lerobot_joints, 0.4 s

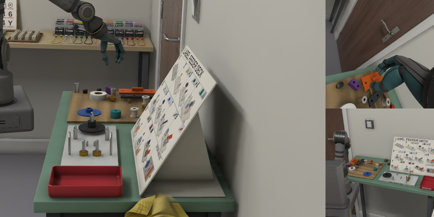R joints -73 -10 -66 126 -10 17 -5, 471 59 130, 10 -2 -99, 95 30 9, 31, tips 12 17 105, 20 61 106, 6 61 105. Torso joints 511. Base. Camera -42 -1750 541, 35 89 -29, 93 -35 5
{"j1.pos": -72.9, "j2.pos": -10.4, "j3.pos": -65.6, "j4.pos": 126.2, "j5.pos": -10.3, "j6.pos": 16.6, "j7.pos": -5.3, "grip.pos": 38, "thumb_x.pos": 12.4, "thumb_y.pos": 17.4, "thumb_z.pos": 104.5, "index_x.pos": 20.3, "index_y.pos": 60.9, "index_z.pos": 105.5, "middle_x.pos": 5.8, "middle_y.pos": 60.8, "middle_z.pos": 105.2, "t1.pos": 511.1, "forward.pos": 0.0, "left.pos": 0.0, "turn_left.pos": 0.0}

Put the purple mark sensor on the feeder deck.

{"j1.pos": -47.7, "j2.pos": -4.7, "j3.pos": -42.0, "j4.pos": 125.7, "j5.pos": 6.8, "j6.pos": 17.3, "j7.pos": -20.4, "grip.pos": 38, "thumb_x.pos": 12.5, "thumb_y.pos": 17.1, "thumb_z.pos": 104.6, "index_x.pos": 20.3, "index_y.pos": 60.4, "index_z.pos": 105.5, "middle_x.pos": 5.8, "middle_y.pos": 60.9, "middle_z.pos": 105.1, "t1.pos": 510.8, "forward.pos": 0.0, "left.pos": 0.1, "turn_left.pos": 0.0}
